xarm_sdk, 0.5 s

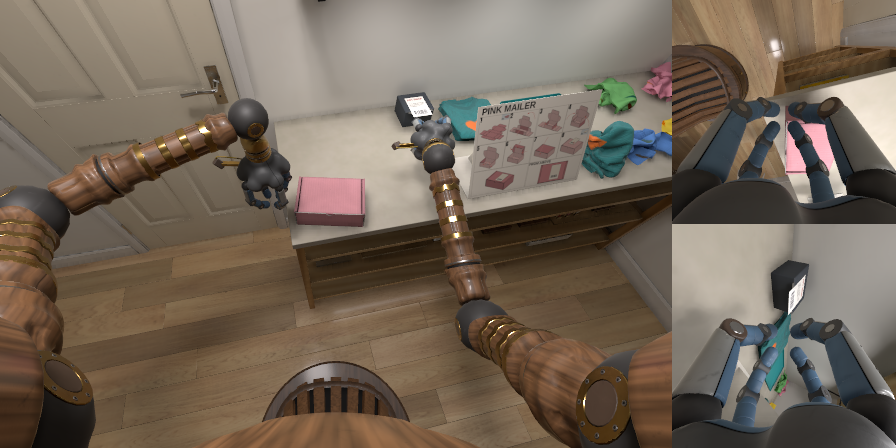R 915 -314 965, 88 -17 -44, 25 -62 74, 34, tips 0 -27 179, 27 0 179, 0 27 179, -27 -1 179. L 629 183 970, 2 0 -100, 73 68 2, 25, tips 0 22 179, 22 0 179, 0 -22 179, -22 0 179. Base. Head 0 58. Camera 99 2 1679, 53 0 -85, 0 -100 0
right.set_servo_cartesian([914.9, -314.0, 964.7, 120.6, -30.6, 62.3])
right.set_gripper_position(149)
right.move_thumb(0.0, -26.8, 179.3)
right.move_index(26.5, -0.3, 178.6)
right.move_middle(0.1, 27.0, 178.8)
right.move_ring(-26.9, -0.5, 178.6)
left.set_servo_cartesian([628.9, 183.1, 970.2, 179.1, 0.8, 132.8])
left.set_gripper_position(107)
left.move_thumb(0.0, 22.2, 179.0)
left.move_index(21.8, -0.1, 179.0)
left.move_middle(0.0, -22.0, 178.8)
left.move_ring(-21.7, 0.0, 179.2)
base.move(0.0, 0.0, 0.0)
head.move(0.0, 58.0)

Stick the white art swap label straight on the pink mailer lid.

right.set_servo_cartesian([918.0, -315.1, 961.3, 120.8, -30.6, 62.2])
right.move_index(26.4, -0.3, 178.6)
right.move_middle(0.1, 27.7, 178.8)
right.move_ring(-27.5, -0.1, 178.9)
left.set_servo_cartesian([632.0, 182.1, 968.3, 179.3, 0.6, 132.8])
left.set_gripper_position(108)
left.move_thumb(0.0, 22.1, 179.0)
left.move_index(21.9, -0.1, 178.9)
left.move_middle(0.0, -22.0, 178.3)
left.move_ring(-22.1, 0.4, 179.1)
base.move(83.6, -17.9, -0.1)
